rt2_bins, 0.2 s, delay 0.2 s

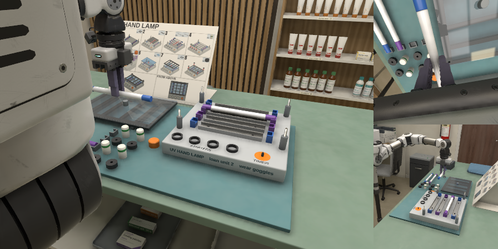R 690 230 140, 0 0 -100, 100 -2 0, 15. Base. Camera 145 -184 394, 82 32 -48, 36 -93 1

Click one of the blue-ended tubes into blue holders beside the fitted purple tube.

0 147 95 128 128 128 128 255 128 128 128
